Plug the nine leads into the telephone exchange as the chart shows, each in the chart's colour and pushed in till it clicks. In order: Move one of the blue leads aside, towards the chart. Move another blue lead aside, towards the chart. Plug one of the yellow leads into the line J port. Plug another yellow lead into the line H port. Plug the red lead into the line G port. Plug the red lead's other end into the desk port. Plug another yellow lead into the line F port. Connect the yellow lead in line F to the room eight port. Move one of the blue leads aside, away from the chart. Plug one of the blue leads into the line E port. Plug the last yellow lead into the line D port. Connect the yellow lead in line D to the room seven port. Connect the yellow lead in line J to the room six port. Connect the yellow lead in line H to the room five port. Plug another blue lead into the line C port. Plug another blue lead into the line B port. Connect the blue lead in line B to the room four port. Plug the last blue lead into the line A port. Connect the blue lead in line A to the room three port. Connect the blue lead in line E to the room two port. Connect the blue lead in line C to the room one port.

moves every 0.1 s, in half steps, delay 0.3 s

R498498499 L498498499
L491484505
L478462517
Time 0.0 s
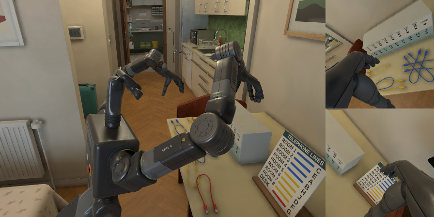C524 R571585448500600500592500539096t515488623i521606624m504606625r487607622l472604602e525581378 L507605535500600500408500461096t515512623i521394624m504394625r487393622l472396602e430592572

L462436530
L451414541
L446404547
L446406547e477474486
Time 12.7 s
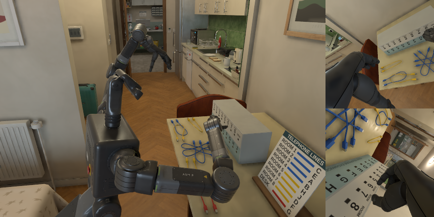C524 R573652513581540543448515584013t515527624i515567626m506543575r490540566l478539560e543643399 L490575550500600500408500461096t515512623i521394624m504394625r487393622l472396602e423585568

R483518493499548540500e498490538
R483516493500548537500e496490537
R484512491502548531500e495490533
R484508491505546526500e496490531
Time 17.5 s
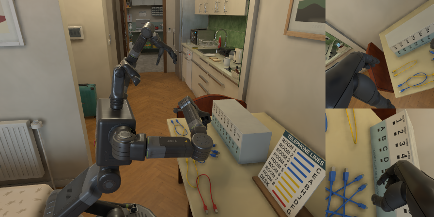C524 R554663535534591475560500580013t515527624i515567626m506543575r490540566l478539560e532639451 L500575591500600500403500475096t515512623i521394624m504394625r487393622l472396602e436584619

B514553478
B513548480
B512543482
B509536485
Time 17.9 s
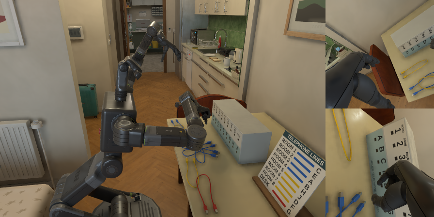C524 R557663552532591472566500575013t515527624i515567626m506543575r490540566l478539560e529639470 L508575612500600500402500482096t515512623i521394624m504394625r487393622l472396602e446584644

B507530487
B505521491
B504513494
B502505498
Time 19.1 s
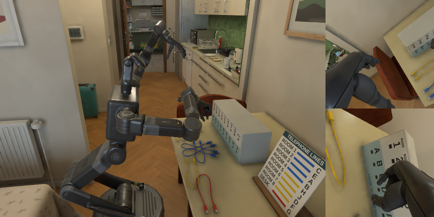C524 R562663568529591470571500570013t515527624i515567626m506543575r490540566l478539560e527639488 L517575632500600500401500490096t515512623i521394624m504394625r487393622l472396602e458584668

hold
E498500
E481501
E452501
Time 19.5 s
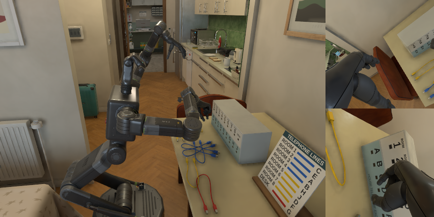C524 R562663568530591470571500570013t515527624i515567626m506543575r490540566l478539560e527639488 L517575631500600500401500490096t515512623i521394624m504394625r487393622l472396602e458584668

E420502
E398503
E395503
E412503
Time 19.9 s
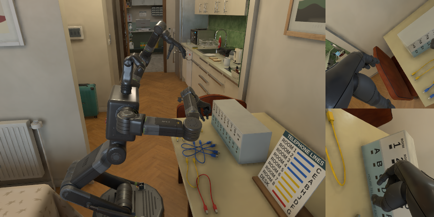C524 R562663568529591470571500570013t515527624i515567626m506543575r490540566l478539560e527639488 L517575632500600500401500490096t515512623i521394624m504394625r487393622l472396602e458584668

E444502
hold
hold
hold
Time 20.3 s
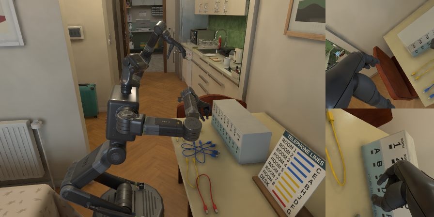C524 R562663568530591470571500570013t515527624i515567626m506543575r490540566l478539560e527639488 L517575631500600500401500490096t515512623i521394624m504394625r487393622l472396602e458584668

hold
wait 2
R499498478500488500500
R504500457500472500500
R507500442500458500500
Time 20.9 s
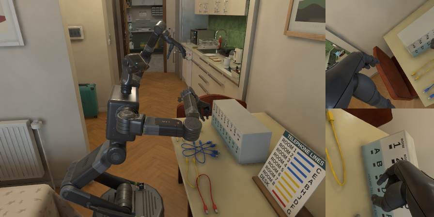C524 R562663568529591470571500570013t515527624i515567626m506543575r490540566l478539560e527639488 L517575632500600500401500490096t515512623i521394624m504394625r487393622l472396602e458584668

R505500438500450500500
R504502441500446500500
R505502445500444500500
R506502447500444500500
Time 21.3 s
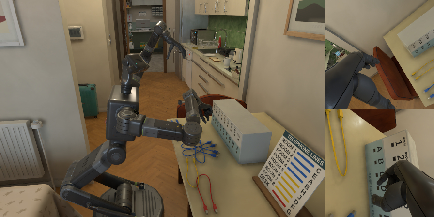C524 R563664559536591477553501585013t515527624i515567626m506543575r490540566l478539560e524641472 L517575631500600500401500490096t515512623i521394624m504394625r487393622l472396602e458584668

R506504447501444502500
R506508447501444502500
R506514444500444500500
R508522443500446500500
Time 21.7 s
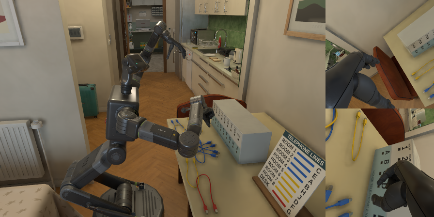C524 R564665549542591491519501598013t515527624i515567626m506543575r490540566l478539560e519643459 L517575631500600500401500490096t515512623i521394624m504394625r487393622l472396602e458585668

R508528443500450500500
R507530453500464500500
R503526464499482498500
R500516479
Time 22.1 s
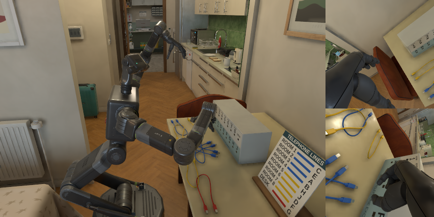C524 R566668538541591509479500598013t515527624i515567626m506543575r490540566l478539560e514646450 L517575631500600500401500490096t515512623i521394624m504394625r487393622l472396602e458585668

R498504492500498500500
hold
R498498501
hold
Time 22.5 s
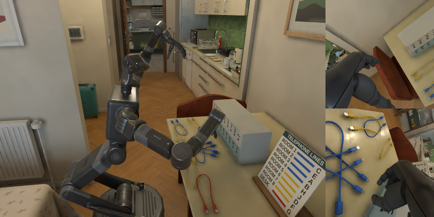C524 R567673531539591516462500593013t515527624i515567626m506543575r490540566l478539560e511649447 L517575631500600500401500490096t515512623i521394624m504394625r487393622l472396602e458585668

hold
R497510499503498489500t501501500i500497499e488504486
R496522497509496479500t501508499i501490498m500500498r500500498l501500498
R494534497514494472500t500502500i500497499m500500499r500500499l501500500
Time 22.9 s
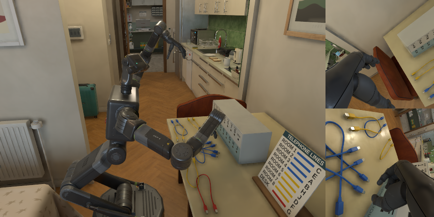C524 R567674531539591516462500592013t515527624i515567626m506543575r490540566l478539560e511649447 L517575631500600500401500490096t515512623i521394624m504394625r487393622l472396602e458584668

R495540498515492469500t501508498i501492498m500500498r500500498l500500499
R495542498514492467500t500498501i499504501m500500501r500500501l500500501
R496542497513492470500
R496538497511494478500
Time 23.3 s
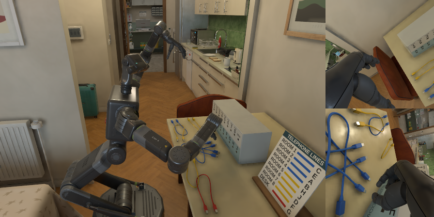C524 R567678531549584522459500591005t515532624i516560624m506543573r490540565l479539559e507652443 L517575631500600500401500490096t515512623i521394624m504394625r487393622l472396602e458584668

R497534499508496485500
R497524499504498491500
R497516499502500495500
R498506501501500497500
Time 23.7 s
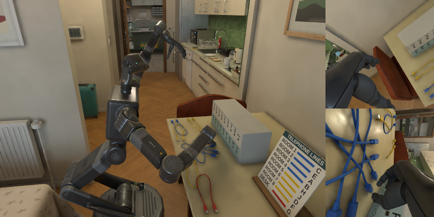C524 R567687531564569533454500589008t515530624i515563625m506543574r490540566l479539560e499660438 L517575631500600500401500490096t515512623i521394624m504394625r487393622l472396602e458584668

hold
hold
R499498498t500504500i500498500
Rt500506500i501495500
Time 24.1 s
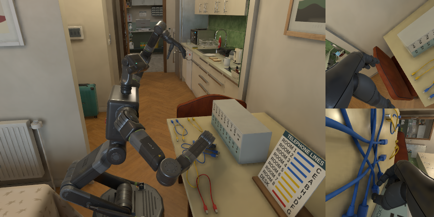C524 R567691531567565535454500589009t515530625i515564625m506543574r490540566l479539560e496663438 L517575631500600500401500490096t515512623i521394624m504394625r487393622l472396602e458584668

Rt500506500
Rt500505500i501495500
Rt500501500i500498500
Rt501510497i501490497m500500499r500500499l500500499
Rt502520492i503481492m500500497r500500497l500500497
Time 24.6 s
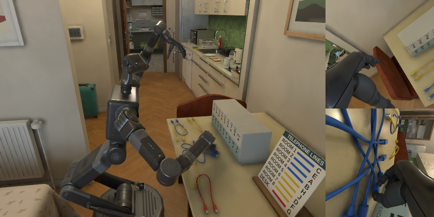C524 R567691531567566535454500589002t515535625i516560625m506543574r490540566l479539560e496663438 L517575631500600500401500490096t515512623i521394624m504394625r487393622l472396602e458584668

Rt503527488i505475488l501500497
Rm500500497r500500497
Ri505475488m500500497r500500497l501501497
Rm500500497
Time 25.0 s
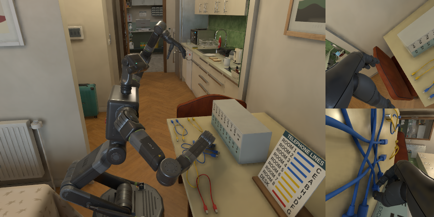C524 R567691531567566535454500589000t515537624i516558625m506544573r490540565l478539559e496663438 L517575631500600500401500490096t515512623i521394624m504394625r487393622l472396602e458584668

Rm500500497r500500497
Rm500500497r500500497l500500498
R497492499t503527488i505473488m500500497l500500498
R497466499t503528487i505473487m500500497r500501497l500500498
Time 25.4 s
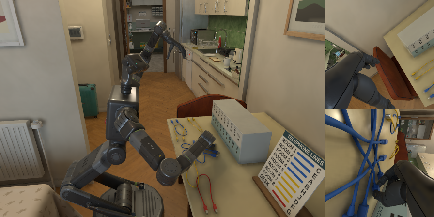C524 R567691531567566535454500589000t515537624i516558625m506544569r490540561l479540555e496663438 L517575631500600500401500490096t515512623i521394624m504394625r487393622l472396602e458584668

R497432499i505472486m500500497l500501498
R499396498i505472486e520456494
R497372499m500501498r500501499e525444496
R496362497500502500500l500501499
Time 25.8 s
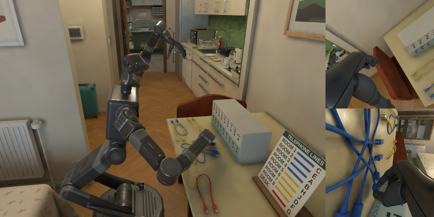C524 R567686531567566535454500589000t515538624i517558625m506544565r490541558l479540552e497662437 L517575631500600500401500490096t515512623i521394624m504394625r487393622l472396602e458584668

R495360498502504499500
R495360498507506487500t504528487r499502499
R495362498512506475500
R494364497515506469500e501462490
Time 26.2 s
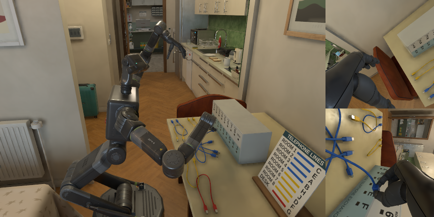C524 R567656531568565534455500589000t515538624i516558625m506545563r490542556l478542551e503649437 L517575631500600500401500490096t515512623i521394624m504394625r487393622l472396602e458584668

R494366497516506466500e501462493
R494366497515504465500e504466500
R495364498515504465500e509468504
R496368500515506465500e514468509
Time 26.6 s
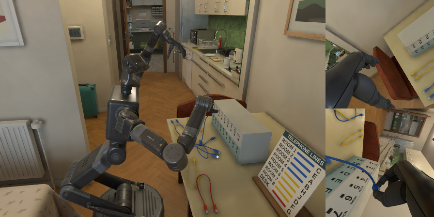C524 R566630530579549536459500591000t515538624i516558625m506545563r490543556l478542551e504642436 L517575631500600500401500490096t515512623i521394624m504394625r487393622l472396602e458585668

R496366500515506465500e516468512
R495368498514504467500e516462517
R494376497513504473500e518462520
R495406498507502483500
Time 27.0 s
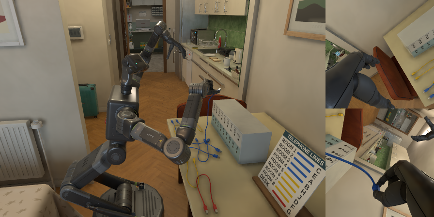C524 R566600530590523537462500593000t515538624i516558625m506545563r490543556l478542551e506635437 L517575631500600500401500490096t515512623i521394624m504394625r487393622l472396602e458585668

R497438499
R499468498
R497490499500502500500
hold
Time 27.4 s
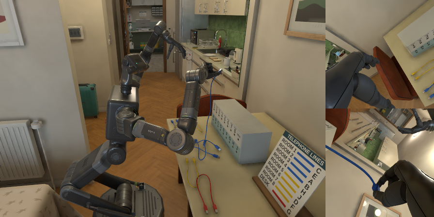C524 R566576530593505536464500593000t515538624i516558625m506545563r490543556l478542551e509627441 L517575631500600500401500490096t515512623i521394624m504394625r487393622l472396602e458585668

hold
hold
hold
hold
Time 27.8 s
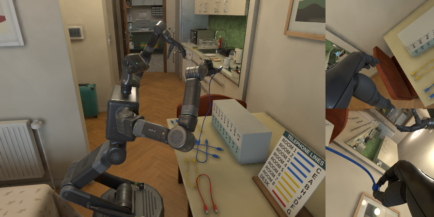C524 R566574530594505535465500594000t515538624i516558625m506545563r490543556l478542551e510624442 L517575631500600500401500490096t515512623i521394624m504394625r487393622l472396602e458584668

R499500498
hold
hold
hold
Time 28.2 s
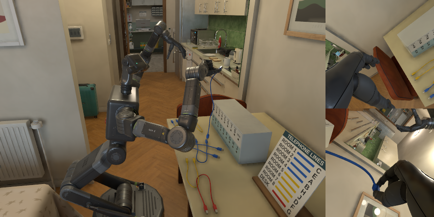C524 R566574530594505535465500594000t515538624i516558625m506545563r490543556l478542551e510624442 L517575631500600500401500490096t515512623i521394624m504394625r487393622l472396602e458584668

hold
hold
hold
hold
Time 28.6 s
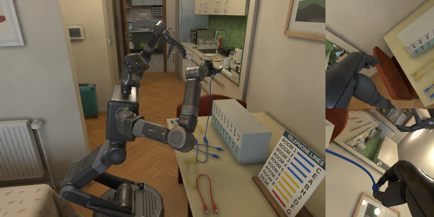C524 R566574530594505535465500594000t515538624i516558625m506545563r490543556l478542551e510625442 L517575631500600500401500490096t515512623i521394624m504394625r487393622l472396602e458584668

hold
hold
hold
Rt505528488
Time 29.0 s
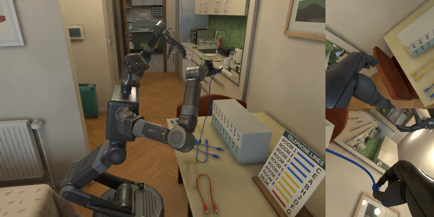C524 R566574530594505535465500594000t515538624i516558625m506545563r490543556l478542551e510625442 L517575631500600500401500490096t515512623i521394624m504394625r487393622l472396602e458584668

hold
hold
hold
hold
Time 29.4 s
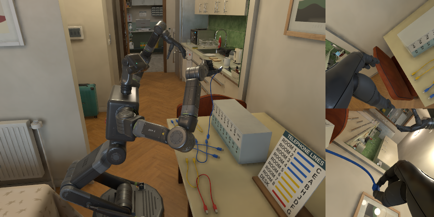C524 R566574530594505535465500594000t515538624i516558625m506545563r490543556l478542551e510625442 L517575631500600500401500490096t515512623i521394624m504394625r487393622l472396602e458584668

hold
hold
hold
hold
